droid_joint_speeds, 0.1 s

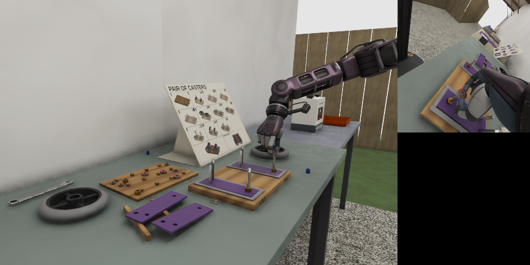R joints 78 60 -101 88 123 -57 -78, 451 -226 76, -4 -1 -100, 0 100 -1, 8, tips 14 24 90, 15 53 91, 6 38 54, -8 35 48, -18 35 44. Torso joints 706. Base. Camera 186 544 307, 56 -80 -21, -82 -57 1

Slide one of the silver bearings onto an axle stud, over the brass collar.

[0.00, 0.00, 0.00, 0.00, 0.00, 0.00, 0.00, 1.00, 0.000, 0.000, 0.000, 0.000, 0.000, 0.000, 0.000, 0.000, 0.000, 0.000, 0.000, 0.000, 0.000, 0.000, 0.000, 0.000, 0.000, 0.000, 0.00]
